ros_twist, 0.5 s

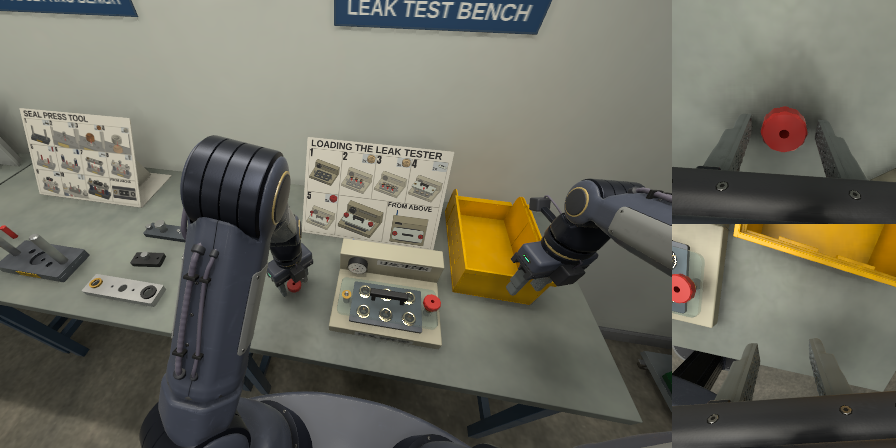R 399 -309 208, 0 0 -100, 34 -94 0, 44. L 427 195 24, 0 0 -100, 76 -65 0, 58. Base. Camera 51 13 702, 67 12 -73, 17 -99 0

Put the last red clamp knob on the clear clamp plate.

right_twist: {linear: {x: 0.000, y: -0.001, z: 0.000}, angular: {x: 0.00, y: 0.00, z: 0.00}}
right_gripper: {position: 0.044}
left_twist: {linear: {x: 0.001, y: 0.000, z: -0.001}, angular: {x: -0.01, y: 0.00, z: 0.00}}
left_gripper: {position: 0.021}
cmd_vel: {linear: {x: 0.000, y: 0.000}, angular: {z: 0.000}}
